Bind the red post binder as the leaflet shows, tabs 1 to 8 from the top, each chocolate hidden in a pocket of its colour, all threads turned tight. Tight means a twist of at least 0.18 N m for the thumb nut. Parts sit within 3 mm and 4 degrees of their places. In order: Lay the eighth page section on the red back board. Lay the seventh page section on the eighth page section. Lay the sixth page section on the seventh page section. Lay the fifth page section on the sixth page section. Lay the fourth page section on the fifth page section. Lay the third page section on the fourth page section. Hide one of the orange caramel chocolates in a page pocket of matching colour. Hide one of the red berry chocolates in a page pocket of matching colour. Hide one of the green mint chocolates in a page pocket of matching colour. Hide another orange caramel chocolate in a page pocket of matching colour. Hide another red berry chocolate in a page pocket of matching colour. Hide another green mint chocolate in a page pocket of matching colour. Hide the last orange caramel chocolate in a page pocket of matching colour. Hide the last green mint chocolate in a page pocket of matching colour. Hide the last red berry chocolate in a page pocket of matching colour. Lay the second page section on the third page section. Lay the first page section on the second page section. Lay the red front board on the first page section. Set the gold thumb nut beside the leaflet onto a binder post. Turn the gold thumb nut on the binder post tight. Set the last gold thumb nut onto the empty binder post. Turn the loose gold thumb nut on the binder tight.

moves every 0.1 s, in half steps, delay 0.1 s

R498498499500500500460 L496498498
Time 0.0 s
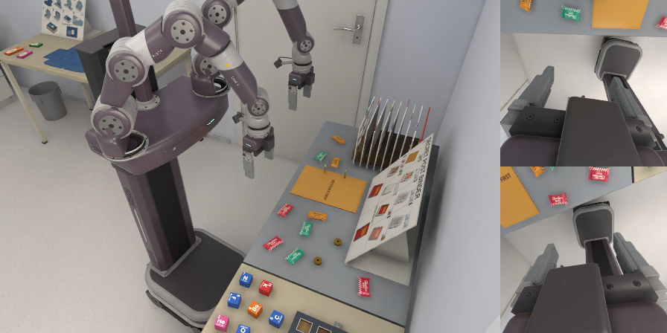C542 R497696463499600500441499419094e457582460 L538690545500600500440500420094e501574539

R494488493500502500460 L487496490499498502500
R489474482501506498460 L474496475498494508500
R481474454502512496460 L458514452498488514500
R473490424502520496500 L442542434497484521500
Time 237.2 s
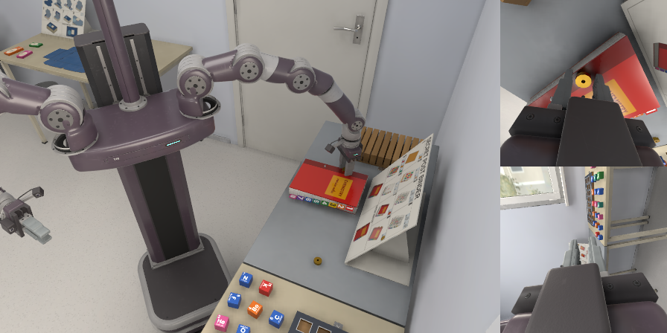C542 R350704409583519448479598501017e297625438 L580746511500600500534500406036e530641506

L500498500499386502500
L500498500499386502500
L498500499500386500500
L500500500500386500500
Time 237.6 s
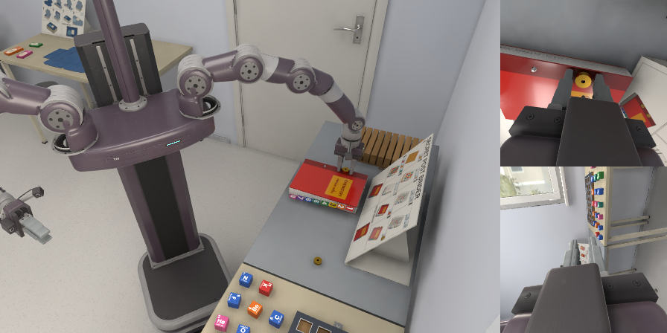C542 R350704409583519448479598501017e297625438 L580746511500600500594500466036e530642506

L500498500500388500500
L498498499500388500500
L498498499500386500500
L500498500500388500500
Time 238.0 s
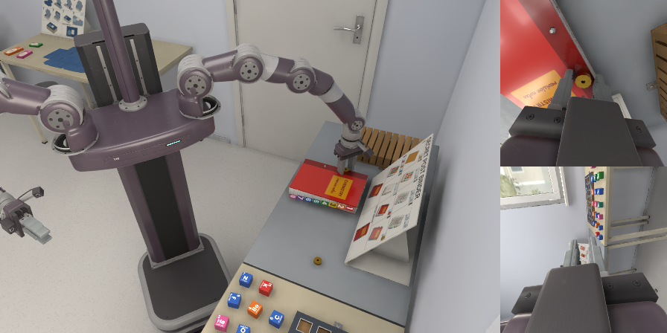C542 R350704409583519448479598501017e297625438 L580746511500600500587500549036e530641506

L500498500500388500500
L500498500500396500500
L500498500500436500500
L498500499500478500500
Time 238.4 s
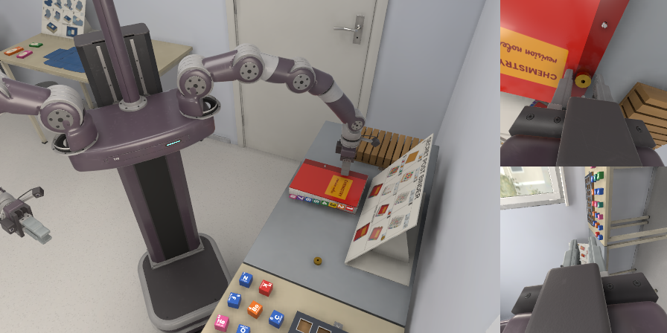C542 R350704409583519448479598501017e297625438 L580746511500600500527500596036e530641506

L498500499
L500498500500500500500
L500498500500508500481
L498498499500548500500
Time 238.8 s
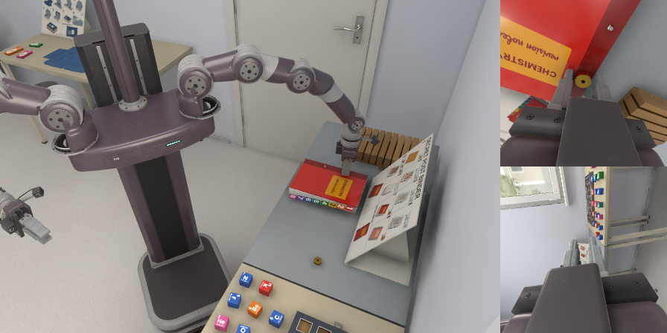C542 R350704409583519448479598501017e297625438 L580746511500600500523500597036e530641506

L498498499500592500500
L500498500500610500500
L500498500501612498500
L500498500501614498500
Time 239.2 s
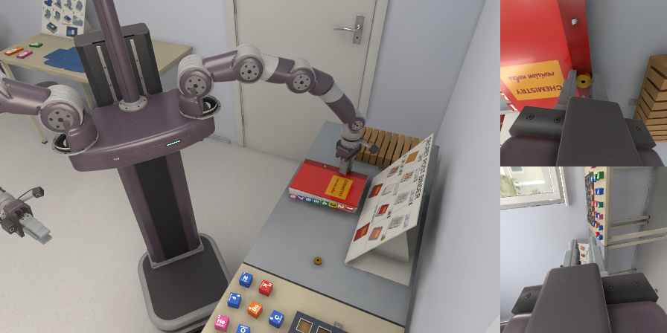C542 R350704409583519448479598501017e297625438 L580746511500600500579500561025e530642506

L500498500500614500500
L500498500500612500490
L500498500500612500500
L500498500501612498500
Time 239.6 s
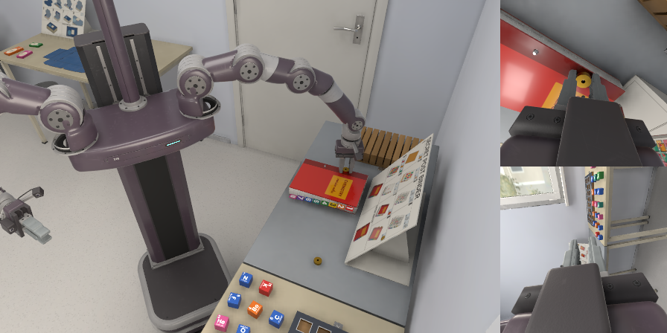C542 R350704409583519448479598501017e297625438 L580746511500600500598500480025e530642506

L500498500501614498500
L500498500500614500500
L500498500500612500500
L500498500500612500500
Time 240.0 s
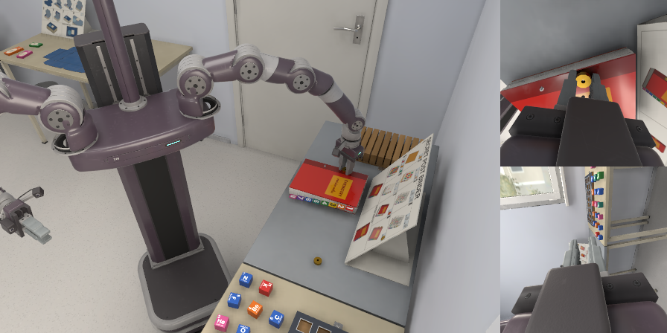C542 R350704409583519448479598501017e297625438 L580746511500600500548500412025e530642506

L500498500500614500500
L500498500501614498500
L500498500501614498500
L500498500500612500500
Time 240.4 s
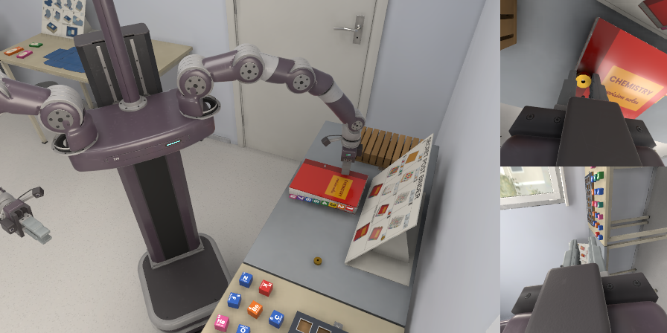C542 R350704409583519448479598501017e297625438 L580746511500600500475500403025e530642506

L500498500500612500500
L500498500500612500500
L500498500500612500500
L500498500501614498500
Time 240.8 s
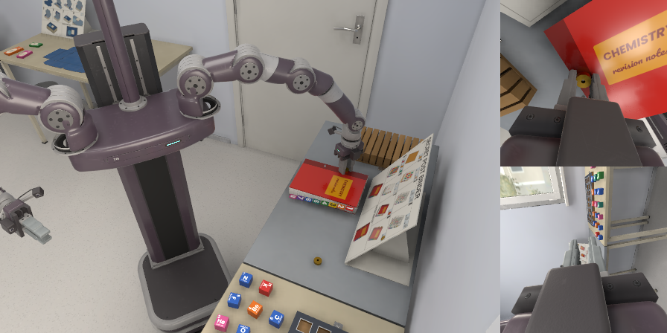C542 R350704409583519448479598501017e297625438 L580747511500600500406500466025e530642506

L500498500501614498500
L500498500501612498500
L500498500501608498500
L500498500499580497500
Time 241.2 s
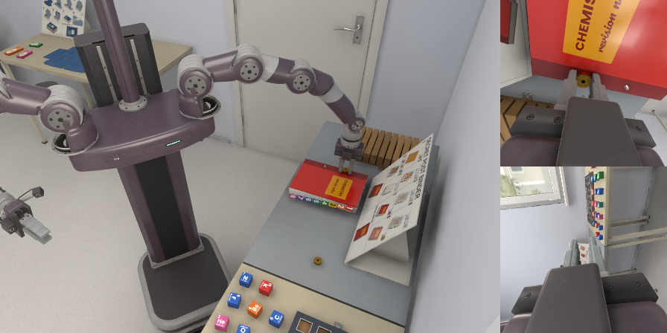C542 R350704409583519448479598501017e297625438 L580747511500600500413500549025e530642506

L500498500498554499500
L500498500500542500500
L500498500500482500500
hold
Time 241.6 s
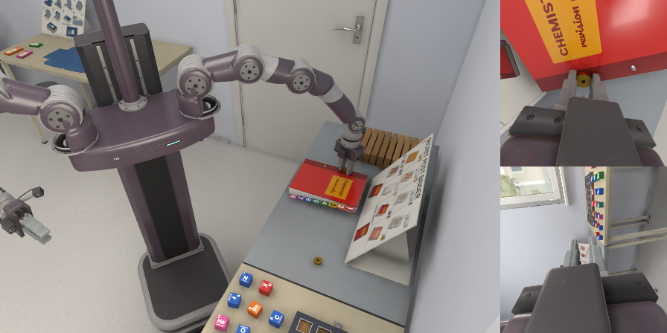C542 R350704409583519448479598501017e297625438 L580747511500600500436500577025e530642506

hold
hold
hold
L498498499500512500500
L498498499500524500500
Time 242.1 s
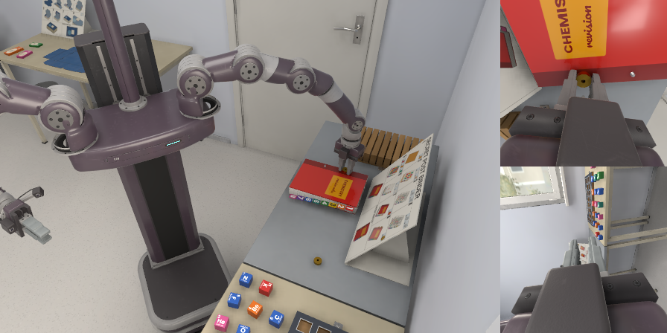C542 R350704409583519448479598501017e297625438 L580747512500600500427500568025e530642506

L498498499500530500500
L498498499500530500500
L498498499500490500500
hold
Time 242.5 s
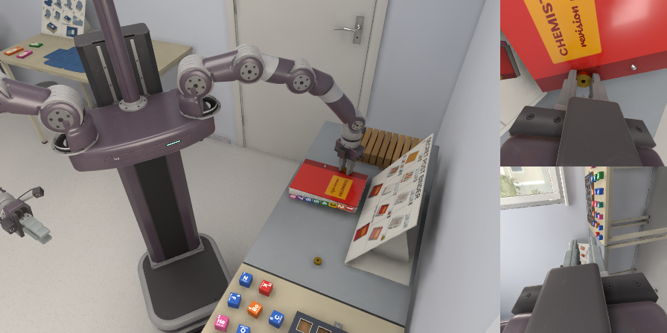C542 R350704409583519448479598501017e297625438 L580747511500600500441500580025e530642506

L500498500
hold
hold
L500498500500500500518
hold
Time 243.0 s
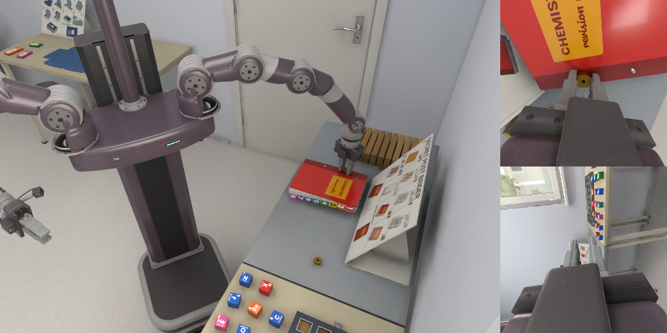C542 R350704409583519448479598501017e297625438 L580747511500600500433500575024e530642506

hold
hold
L500488500
L498466499
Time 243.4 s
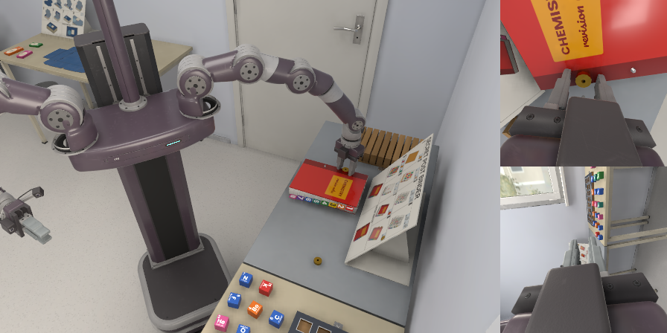C542 R350704409583519448479598501017e297625438 L580746511500600500433500575042e530642506

L490452482500490500500
L478454448500472500500
L465468418500458500500
L458488399499450502500
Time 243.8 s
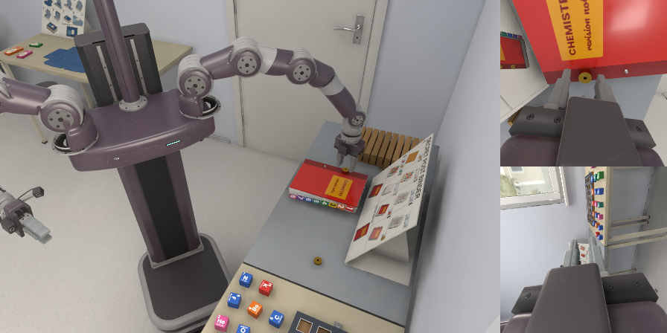C542 R350704409583519448479598501017e297625438 L578738506500600500426500568042e530631503

L455502391499446502500
L454506393499446502500
L454506393499446502500
L455506391500446500500
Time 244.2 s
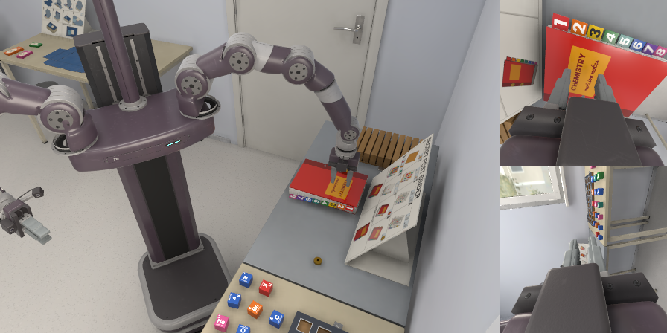C542 R350704409583519448479598501017e297625438 L568737483500600500406500534042e527625489

L453506391500444500500
L453506391499444502500
L454510393497446501500
L456510394497446501500
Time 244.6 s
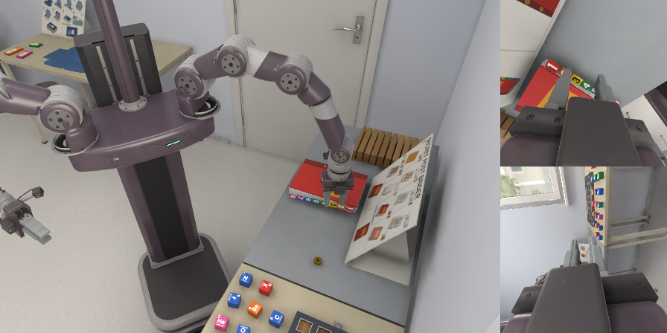C542 R350704409583519448479598501017e297625438 L558739459500600501400500492042e522624472

L456510394499446502500
L455510391499446502500
L454510393498446499500
L458512399498448499500
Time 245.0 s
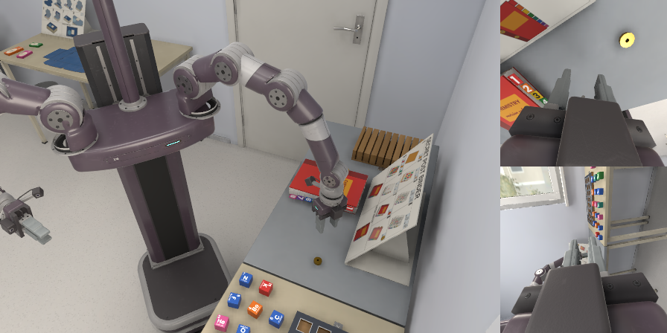C542 R350704409583519448479598501017e297625438 L549741436500600501412500453042e516627457

L465518418497458501500
L477528445497472501500
L489526471497484501500
L496512489
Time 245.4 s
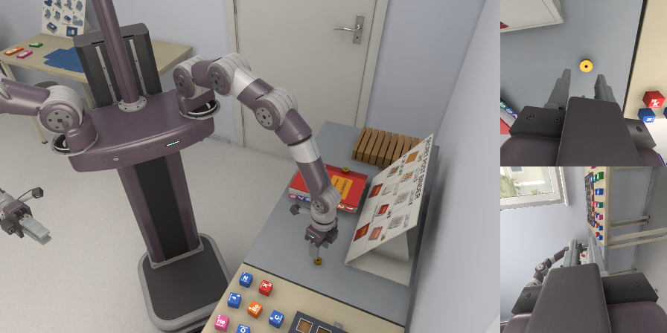C542 R350704408583519448479598501017e297625438 L541745418500600501431501427042e509634447

hold
hold
L501500503500500500500
hold
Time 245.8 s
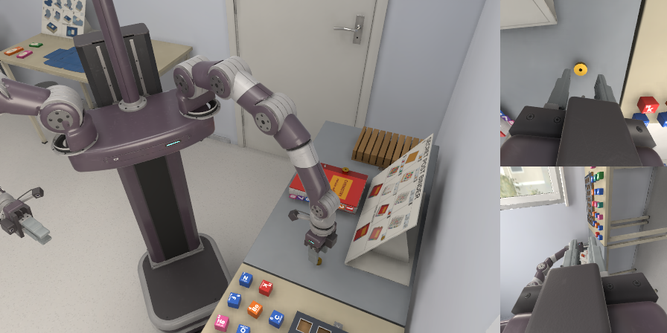C542 R350704409583519448479598501017e297625438 L540747416500600500433500426042e509636446

L501502503500504500500
L501506503500512500500
L503512503500520500500
L505514504500524500500
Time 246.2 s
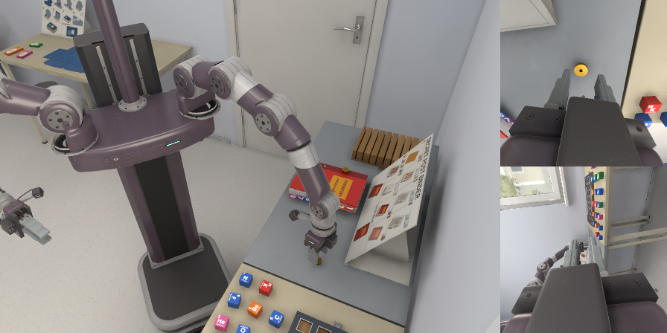C542 R350704409583519448479598501017e297625438 L540748417500600500430500428042e509637446

L502516505500524500500
L502524505498522499500
L503528503498516499500
L501528503500508500500
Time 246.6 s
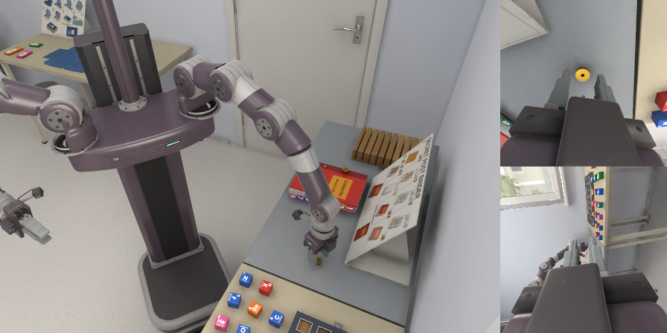C542 R350704409583519448479598501017e297625438 L541752417500600500419500442042e509641447

L501520503
hold
hold
L499498502
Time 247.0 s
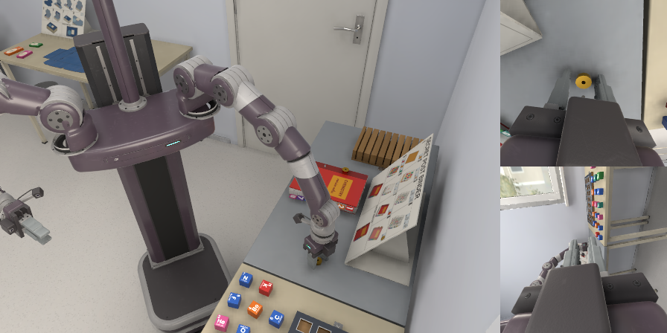C542 R350704409583519448479598501017e297625438 L541757417500600500417500445042e509646447

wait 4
L501498503
hold
hold
L499500502500500500474
hold
hold
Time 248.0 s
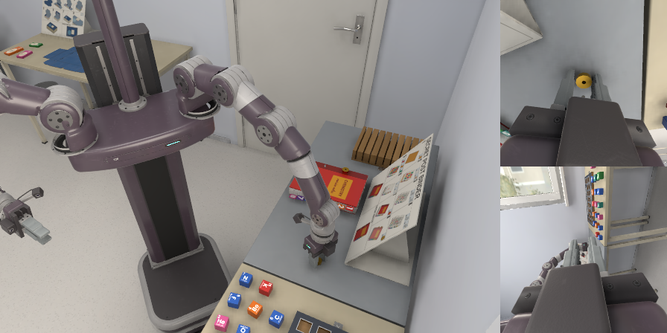C542 R350704409583519448479598501017e297625438 L541757418500600500417500445024e509646447

hold
hold
L502498501500500500491
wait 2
L499498502
L499496502
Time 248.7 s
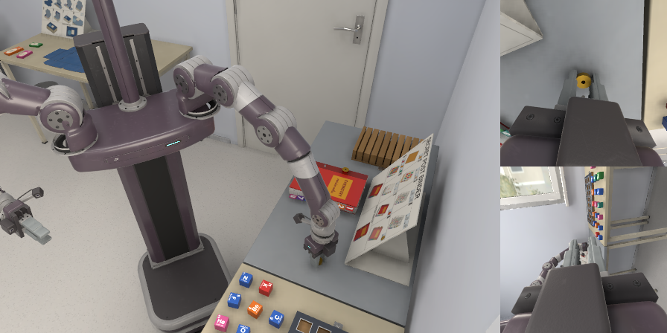C542 R350704409583519448479598501017e297625438 L542757417500600500417500445024e509646447

L500476504500498500500
L502454510500492500500
L506452536500468500500
L511462567500442500500
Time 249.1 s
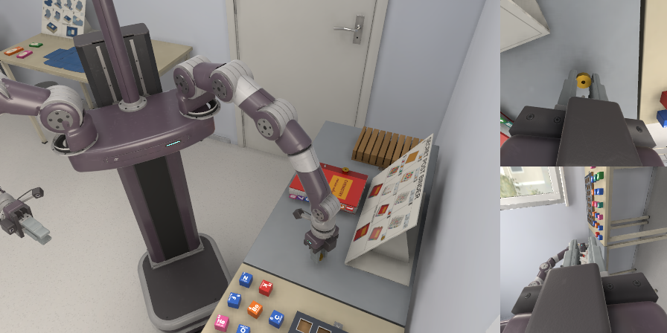C542 R350704409583519448479598501017e297625438 L542751419501600500420501440024e509640447

L513476581499428502500
L516486584501422503500
L516490584502422501500
L515490586502422501500
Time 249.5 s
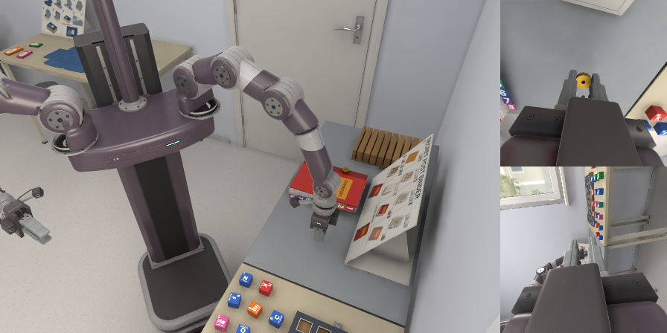C542 R350704409583519448479598501017e297625438 L545746437499600500464500407024e514631456

L514490585502422501500
L516490584502422501500
L515490586502422501500
L514490584502424501500
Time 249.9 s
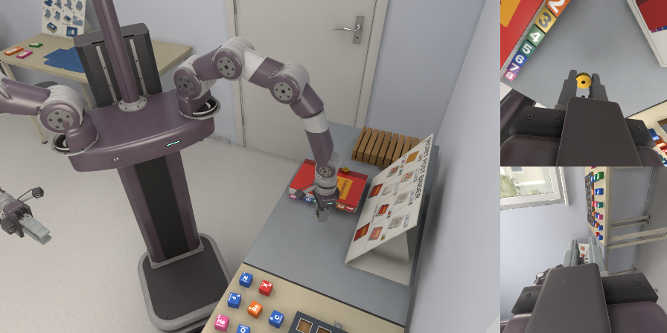C542 R350704409583519448479598501017e297625438 L548744455499600500523500403024e519626467

L514492584502422501500
L514492585502422501500
L514492585503422499500
L514492584503422499500
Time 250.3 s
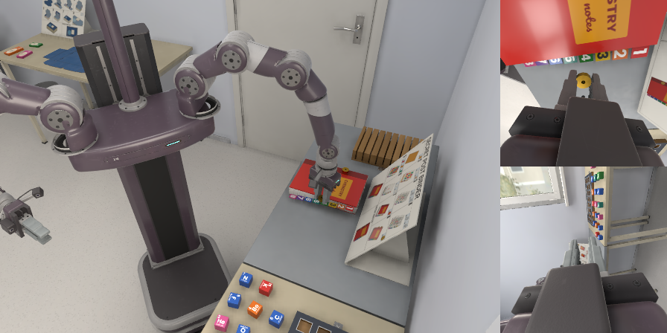C542 R350704409583519448479598501017e297625438 L552743474498600499574501433024e523623480

L514494584503422499500
L514494584503422499500
L514492584503424499500
L514492584503424499500
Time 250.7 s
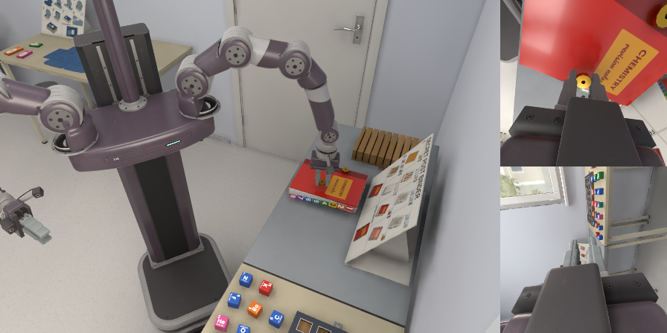C542 R350704409583519448479598501017e297625438 L555741492499600500599501486024e525622493

L514492584501422498500
L513492581501424498500
L513494581501424498500
L513500577502430501500
